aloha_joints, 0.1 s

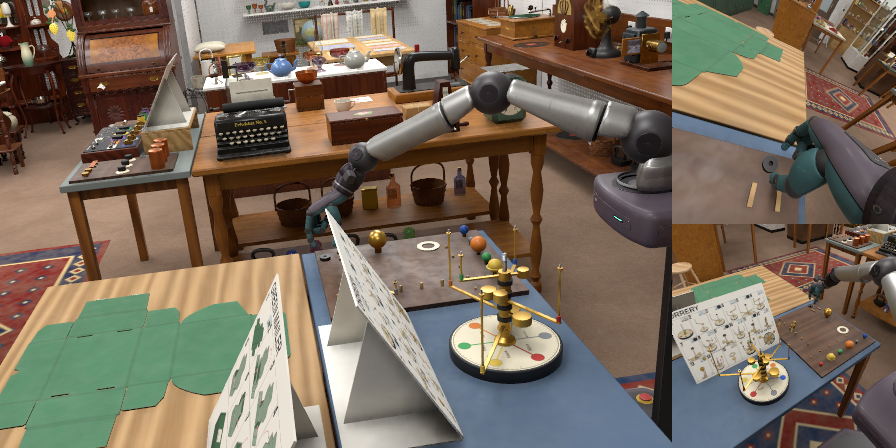R joints 26 73 11 43 20 33 -28, 784 -203 56, 3 22 -97, 99 -14 0, 23, tips 15 20 124, 15 73 126, 7 43 74, -10 40 66, -21 39 59. Torso joints 668. Base. Camera 773 1422 736, -1 -93 -36, -99 5 -9
[0.458, 1.282, 0.187, 0.742, 0.349, 0.579, -0.481, 0.24, 0.015, 0.020, 0.124, 0.015, 0.073, 0.126, 0.007, 0.043, 0.074, -0.010, 0.040, 0.066, -0.021, 0.039, 0.059, 0.668, 0.000, 0.000, 0.000]

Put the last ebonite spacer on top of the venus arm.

[0.456, 1.279, 0.185, 0.748, 0.348, 0.569, -0.480, 0.24, 0.014, 0.021, 0.124, 0.015, 0.073, 0.126, 0.006, 0.043, 0.074, -0.010, 0.040, 0.066, -0.021, 0.039, 0.059, 0.668, 0.000, 0.000, 0.000]
